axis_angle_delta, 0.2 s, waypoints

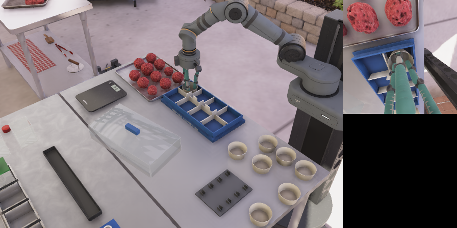R 320 -511 48, 0 0 -100, -87 -50 0, 38. Base. Camera 1218 541 1092, -44 -60 -66, -78 62 -5

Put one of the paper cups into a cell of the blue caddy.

position: 0.0 0.2 0.0; gripper: 3.8
